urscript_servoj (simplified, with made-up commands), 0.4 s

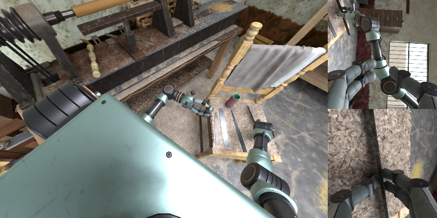R joints 33 2 42 -31 -54 71, 659 -367 476, 38 -45 -81, 41 -70 58, 0, tips 0 -10 145, 12 6 146, -12 8 146. L joints 1 2 98 91 -84 99, 450 14 726, 10 -99 0, 0 0 100, 21, tips 0 19 145, 12 -18 147, -12 -18 146. Torso joints 479. Camera 106 39 1222, 38 29 -88, 60 -80 0
right: servoj([0.5823, 0.0420, 0.7273, -0.5349, -0.9368, 1.2306])
right: rq_move(255)
right: set_thumb([0.000, -0.010, 0.145])
right: set_index([0.012, 0.006, 0.146])
right: set_middle([-0.012, 0.008, 0.146])
left: servoj([0.0211, 0.0309, 1.7019, 1.5900, -1.4632, 1.7215])
left: rq_move(213)
left: set_thumb([0.000, 0.019, 0.145])
left: set_index([0.012, -0.018, 0.147])
left: set_middle([-0.012, -0.018, 0.146])
set_torso([0.479])

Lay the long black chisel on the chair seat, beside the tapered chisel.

right: servoj([0.6120, 0.0410, 0.6357, -0.5567, -0.8810, 1.2700])
right: set_thumb([0.000, 0.015, 0.130])
right: set_index([0.012, -0.012, 0.136])
right: set_middle([-0.012, -0.013, 0.135])
left: servoj([0.0234, 0.0303, 1.6973, 1.5894, -1.4637, 1.7204])
left: rq_move(212)
left: set_index([0.012, -0.019, 0.147])
